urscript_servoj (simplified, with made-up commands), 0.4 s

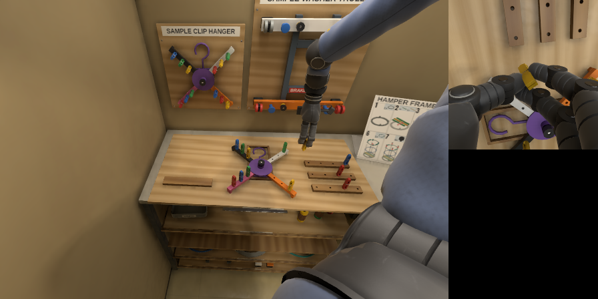R joints -23 130 -17 109 -43 26 -15, 537 -716 973, -12 3 -99, -70 71 11, 0, tips 0 -8 174, 15 15 178, -15 0 174. Torso joints 721. Base. Head -32 41. Camera 138 -67 1544, 63 -39 -67, -53 -85 -1
servoj([-0.4075, 2.2712, -0.2948, 1.8948, -0.7428, 0.4569, -0.2610])
rq_move(255)
set_thumb([0.000, -0.008, 0.174])
set_index([0.015, 0.015, 0.178])
set_middle([-0.015, 0.000, 0.174])
set_torso([0.721])
set_base([0.000, 0.000, 0.0000])
set_head([-0.5624, 0.7200])

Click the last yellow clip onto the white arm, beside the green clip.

servoj([-0.6068, 2.3479, -0.1093, 1.8288, -0.7225, 0.5030, -0.3299])
set_thumb([0.000, 0.019, 0.158])
set_index([0.015, -0.012, 0.165])
set_middle([-0.015, -0.017, 0.164])
set_base([0.000, 0.000, 0.0003])
